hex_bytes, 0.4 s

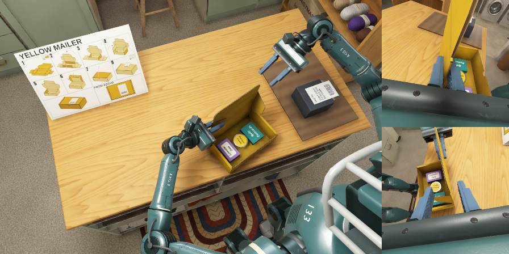R 256 842 530, -62 68 -40, -57 -3 82, 44. L 103 977 420, 77 35 54, 57 2 -82, 9. Base. Camera 1139, 0 92 38, 100 0 0

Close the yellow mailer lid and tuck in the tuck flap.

B419419C18073E4800995800800800800800800FFF800800800
